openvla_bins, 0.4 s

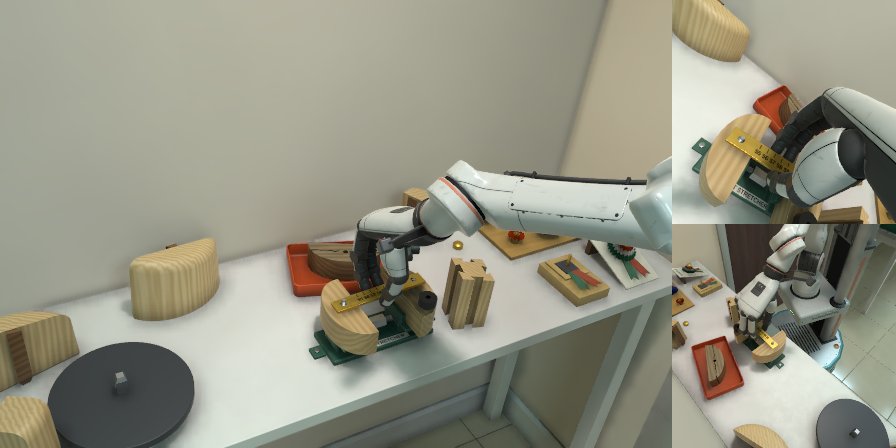R 72 109 1207, -6 81 58, -50 -53 69, 22, tips 22 45 177, 34 89 178, 9 88 178, -14 61 80, -31 60 72. Base. Camera 1681, 6 -82 -57

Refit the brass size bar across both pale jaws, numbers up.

128 132 131 128 128 128 12 128 128 128 128 128 128 128 128 128 128 128 128 128 128 128 128 128 128
